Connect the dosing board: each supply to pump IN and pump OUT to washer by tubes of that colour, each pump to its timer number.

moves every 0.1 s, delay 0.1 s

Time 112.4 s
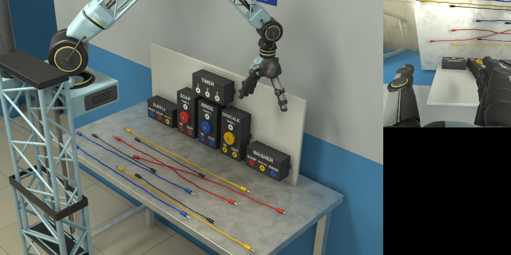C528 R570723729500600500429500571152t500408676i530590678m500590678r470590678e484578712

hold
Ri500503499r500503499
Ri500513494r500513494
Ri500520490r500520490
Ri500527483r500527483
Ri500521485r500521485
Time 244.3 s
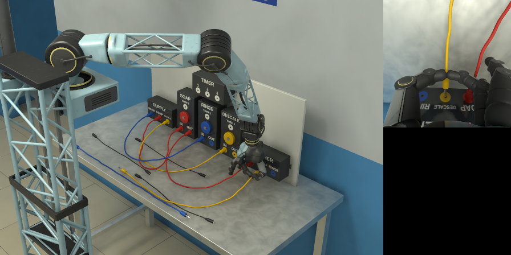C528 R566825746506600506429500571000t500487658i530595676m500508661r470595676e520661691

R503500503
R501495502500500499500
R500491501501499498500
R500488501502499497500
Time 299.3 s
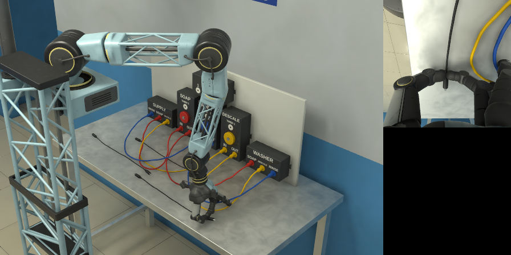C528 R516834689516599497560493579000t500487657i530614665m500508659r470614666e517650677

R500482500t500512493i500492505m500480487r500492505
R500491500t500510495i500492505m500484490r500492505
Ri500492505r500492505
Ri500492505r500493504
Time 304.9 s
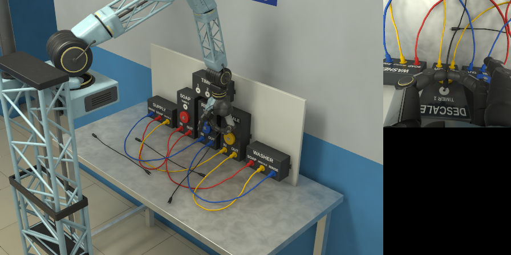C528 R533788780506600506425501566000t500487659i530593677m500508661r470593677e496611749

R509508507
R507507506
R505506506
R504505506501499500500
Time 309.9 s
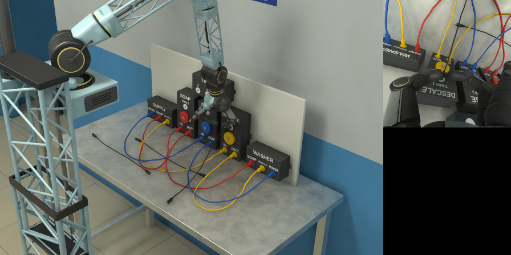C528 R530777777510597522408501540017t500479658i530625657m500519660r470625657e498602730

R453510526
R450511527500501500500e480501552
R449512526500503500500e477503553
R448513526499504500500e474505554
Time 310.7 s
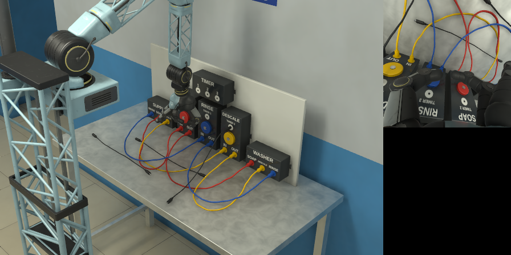C528 R488788799509597522409500541016t500479658i530625657m500519660r470625657e477606773

R444513529499498500500e460511547
R444513530499496500500
R443514530499494501500
R443513530499492501500
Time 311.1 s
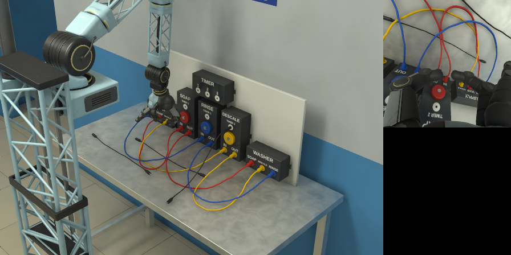C528 R464794812508597521407499538016t500479658i530625657m500519660r470625657e459612792

R444513530499489501500
R444513530498487501500
R444513530498485501500
R444512530498482501500e459512523
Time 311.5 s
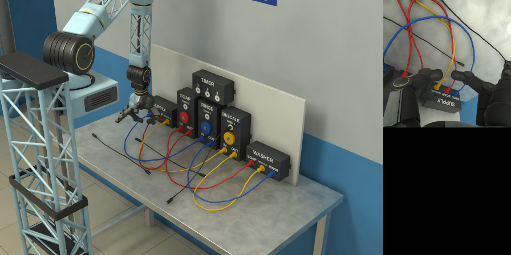C528 R439799824503598519402499522016t500479658i530625657m500519660r470625657e439617806

R444512529499480501500
R445512530499478502500
R444512530498477502500
R444512530498477501500
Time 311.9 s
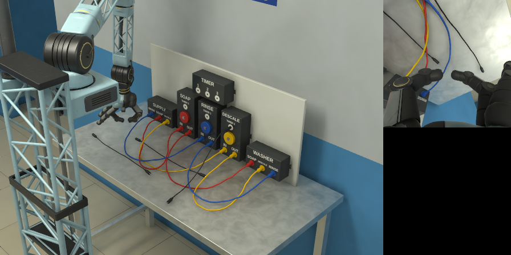C528 R418804835497598517400498496016t500479658i530625657m500519660r470625657e427621812

R444512530498476501500
R444512530498476502500
R446512530498477502500
R448514528498478501500
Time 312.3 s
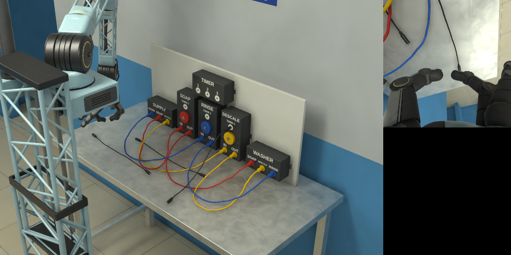C528 R391810850489599511409495458016t500479658i530625657m500519660r470625657e408630818

R461519521499484501500
R480524510500493501500
R496520502501498501500
R501509500
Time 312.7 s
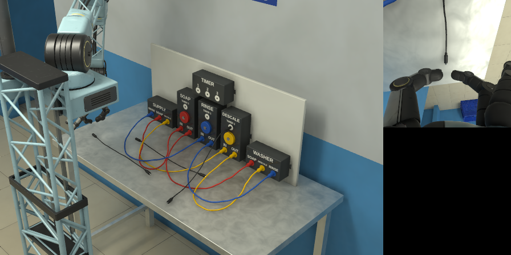C528 R377817856487599506419493442016t500479658i530625657m500519660r470625657e402639821

hold
hold
R501500499
hold
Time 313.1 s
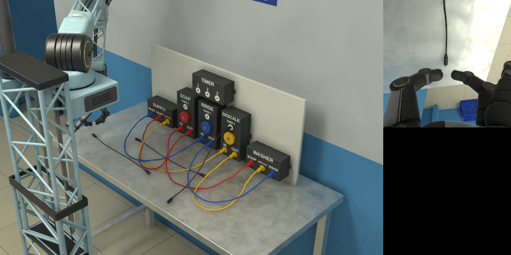C528 R377820857487599507419493441016t500479658i530625657m500519660r470625657e403641821

hold
hold
R502510498
R503521495
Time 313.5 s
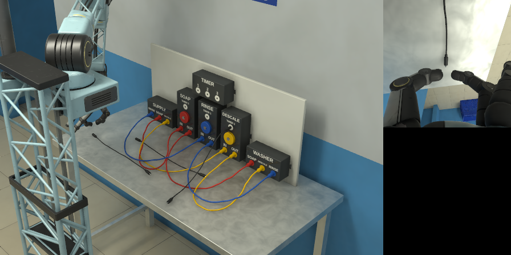C528 R377820856487599507419493441016t500479658i530625657m500519660r470625657e403642822

R504528493
R504527493
R503523494
R501518497500500500500
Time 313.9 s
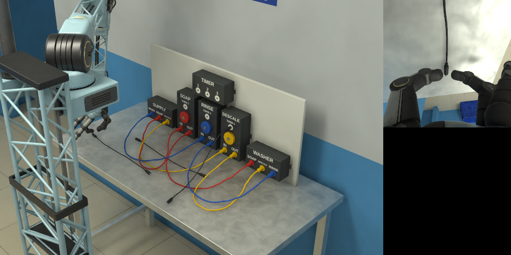C528 R379831854487599507419493441016t500479658i530625657m500519660r470625657e404652823

R500515499
R500514499
R500508500
R500503500
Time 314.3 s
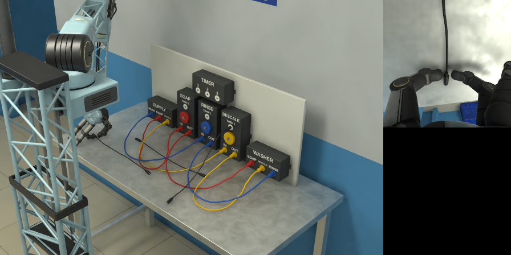C528 R379837853487599507419493441016t500479658i530625657m500519660r470625657e404657824

Rt500502501m500496500
R500502499t500503501m500495500
Rm500495500
Rt500503501m500495500
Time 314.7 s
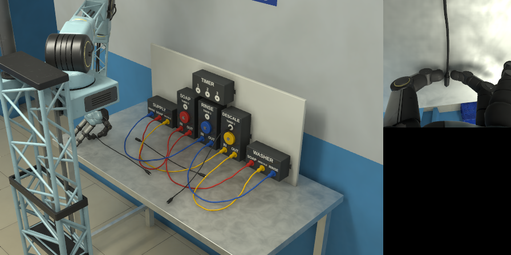C528 R379837854487599507419494441011t500481657i530625657m500516660r470625657e404657824

Rt500503501m500495500
Rt500503501m500495500
Rt500498501m500499500
Rt500506496i500497503m500488492r500496503
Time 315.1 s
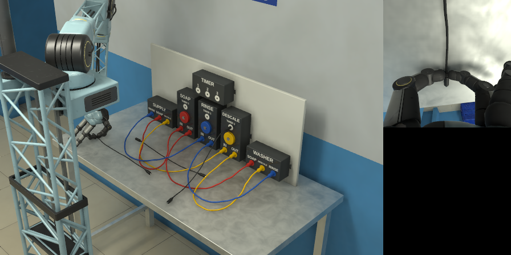C528 R379837854487599507419494441003t500484657i530625657m500511660r470625657e404657824

Rt500514491i500493506m500476483r500493506
Rt500513492i500493506m500479485r500493506
R500495499t500513494i500493506m500479487r500492506
R500485499t500513493i500492506m500479486r500492506
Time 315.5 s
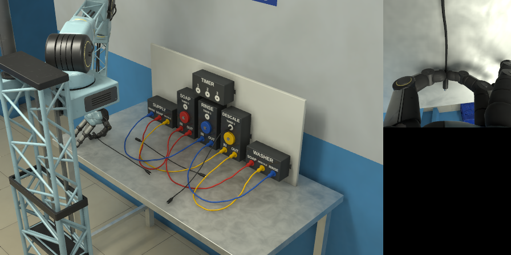C528 R379838854487599507419493441000t500485656i530619662m500508658r470619662e404658824

R500477500t500514492m500478485r500492505
R500475500t500513493i500495504m500479486r500492505
R500481499t500510495i500492505m500483490r500492505
Rm500484491r500492505
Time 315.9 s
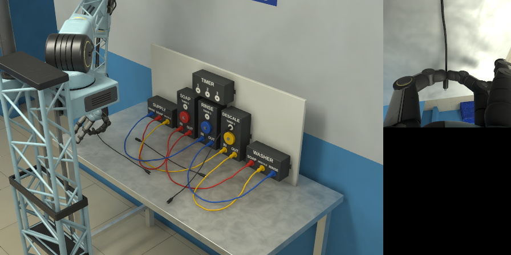C528 R379829853487599507419493441000t500486657i530611668m500508659r470608669e404648823

R500498500t500510495i500495503r500492505
Ri500495502m500484490r500491504
hold
Ri500495502r500495502
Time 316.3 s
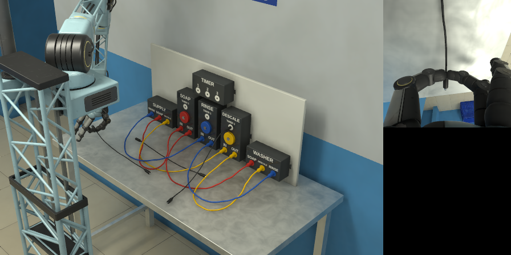C528 R379828853487599507419493441000t500486657i530602673m500508660r470597675e404648823

Ri500494503
R500495500500502500500
R500486500500508500500
R500473499500514500500
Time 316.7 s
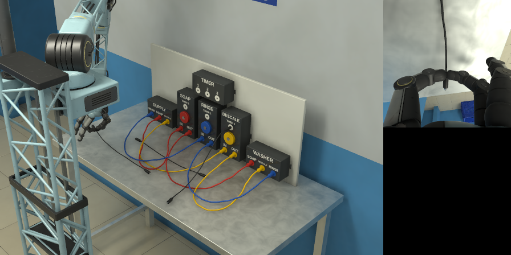C528 R379826854487599507418493443000t500486657i530597676m500508660r470594676e404647822

R501461498500520500500t500511493i500498501m500482488
R503450496500521499500t500513492m500479485
R506443491500518499500t500515491i500499500m500476483
R509439486500513499500t500517489m500473480
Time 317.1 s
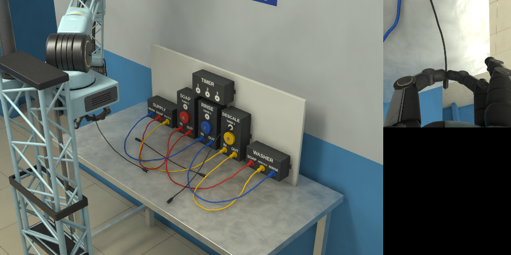C528 R380805852490599511405494471000t500486657i530595677m500508660r470594676e399625817

R513439483500508498500t500519487m500470476
R514439482499505498500t500521485m500467473
R513439481499504498500
R514440480499504497500e491443465
